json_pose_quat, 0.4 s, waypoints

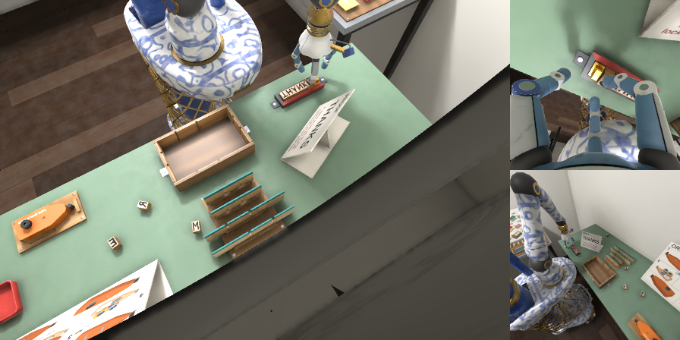R 321 222 46, 0 1 -100, -11 -99 -1, 50, tips 0 -48 147, 21 10 143, -23 13 147. Camera 737 -255 736, -34 21 -91, 59 81 -3
{"arm": {"position": [0.321, 0.222, 0.046], "rotation": [0.003, -0.998, 0.057, -0.002], "gripper": 0.050, "thumb": [0.000, -0.048, 0.147], "index": [0.021, 0.010, 0.143], "middle": [-0.023, 0.013, 0.147]}}

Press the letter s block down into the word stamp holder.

{"arm": {"position": [0.332, 0.223, 0.059], "rotation": [0.004, -0.998, 0.057, -0.001], "gripper": 0.051, "thumb": [0.000, -0.048, 0.146], "index": [0.022, 0.013, 0.147]}}
